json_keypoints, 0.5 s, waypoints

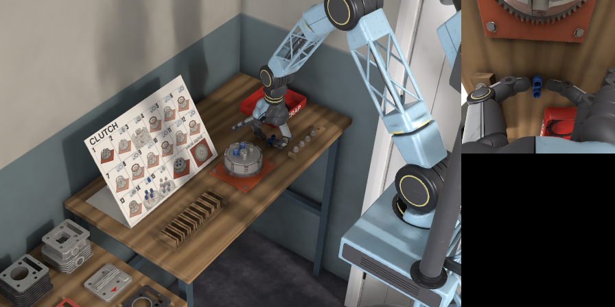R 662 -126 14, 4 0 -100, 100 4 4, 27, tips 0 -26 158, 30 124 157, 0 24 160, -30 119 162. Base. Camera -359 1367 1486, 48 -60 -65, -78 -63 1
{"arm": {"points": [657.2, -126.5, 134.3, 639.1, -126.9, 13.4, 685.6, -125.1, 15.4], "thumb": [0.0, -26.2, 157.5], "index": [30.3, 124.3, 157.3], "middle": [0.0, 23.7, 159.9], "ring": [-30.3, 118.8, 162.1]}, "base": [0.0, 0.0, 0.000]}

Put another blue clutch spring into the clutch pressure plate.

{"arm": {"points": [657.3, -126.6, 133.6, 639.2, -127.1, 12.7, 686.0, -125.3, 14.8], "thumb": [0.0, -25.1, 157.6], "index": [30.3, 124.4, 157.6], "middle": [0.0, 22.7, 159.9], "ring": [-30.3, 124.5, 156.4]}, "base": [-0.2, 0.0, -0.001]}
